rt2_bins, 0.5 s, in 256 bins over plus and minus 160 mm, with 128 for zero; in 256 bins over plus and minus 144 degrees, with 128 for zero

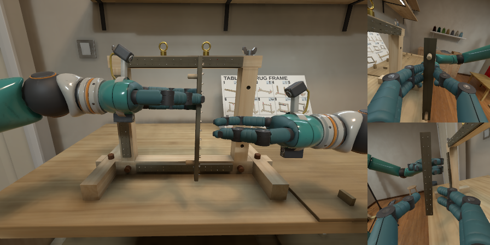R 467 -71 170, 4 100 -1, 99 -4 -14, 33, tips 0 -26 146, 12 25 146, -12 25 146. L 475 -16 224, 2 -100 -3, -99 -2 14, 17, tips 0 17 145, 12 -17 146, -12 -17 147. Base. Head 0 16. Camera 201 0 262, 96 0 -28, 0 -100 0

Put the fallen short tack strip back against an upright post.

0 127 138 128 128 128 128 187 128 128 128 128 128 128 128 128 128 128 128 128 128 128 128 250 128 128 128 128 128 128 128 128 128 128 128 128 128 128
